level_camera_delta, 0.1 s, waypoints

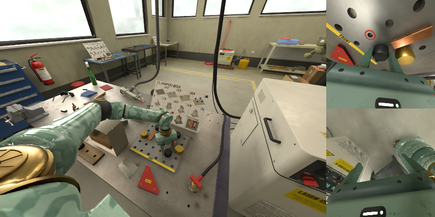R 504 354 -193, -1 100 -1, -85 -1 -53, 110. L 26 567 345, 10 94 -33, 95 0 30, 44. Base. Head 33 37. Camera 606, 0 60 80, 100 0 0

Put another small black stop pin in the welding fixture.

R499499500500499499500 L499506501500499500489 B500500500
